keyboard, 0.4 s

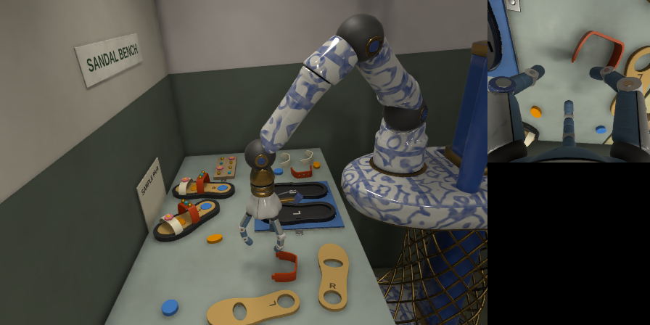R 10 568 679, 0 100 0, -42 0 -91, 77, tips 0 -50 147, 39 22 146, -39 22 146. Base. Camera 638, -4 44 90, 100 9 0

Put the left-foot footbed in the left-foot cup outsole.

> a15 f2 s97 q2 z5 thumb 0 0 1
